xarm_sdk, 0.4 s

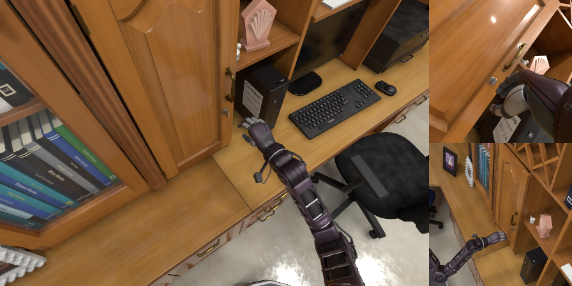R 309 -614 267, 55 -53 -64, 41 -49 77, 24, tips 12 21 104, 18 58 105, 3 57 106, -10 58 102, -24 60 92. Camera 295 -199 873, 13 -50 -86, -98 -21 -3
arm.set_servo_cartesian([309.5, -613.7, 267.3, 129.8, -3.2, 43.4])
arm.set_gripper_position(251)
arm.move_thumb(12.4, 21.1, 104.4)
arm.move_index(17.7, 57.6, 105.2)
arm.move_middle(3.4, 57.3, 105.7)
arm.move_ring(-10.4, 58.5, 102.3)
arm.move_little(-23.5, 59.5, 92.1)

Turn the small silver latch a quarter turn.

arm.set_servo_cartesian([308.3, -628.0, 251.6, 131.7, 0.2, 45.2])
arm.set_gripper_position(250)
arm.move_thumb(12.3, 21.2, 103.9)
arm.move_index(17.6, 57.8, 105.2)
arm.move_middle(3.4, 57.5, 104.9)
arm.move_ring(-10.5, 58.4, 102.3)
arm.move_little(-23.5, 59.3, 92.1)
